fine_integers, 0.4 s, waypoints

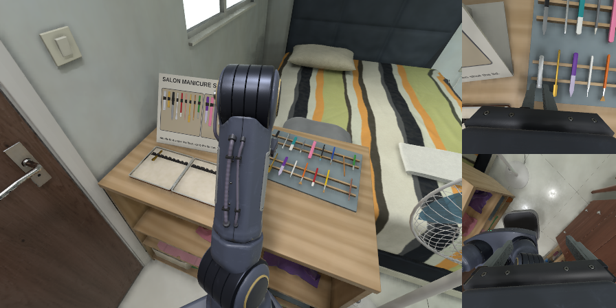R 241 -259 322, 0 0 -100, 0 -100 0, 110. L 338 577 63, 22 19 -96, 65 -76 0, 15. Base. Head 67 44. Camera 3 76 660, 28 66 -70, 92 -39 0
24053,-25933,32201,31414,-1,-28,11000,33849,57748,6261,-28191,-10485,-4211,1456,0,0,0,11736,7733

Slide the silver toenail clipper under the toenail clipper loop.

24053,-25940,32201,31420,-1,-41,11000,34419,58192,4745,-28251,-10366,-4215,2456,3,-1,1,11729,7735
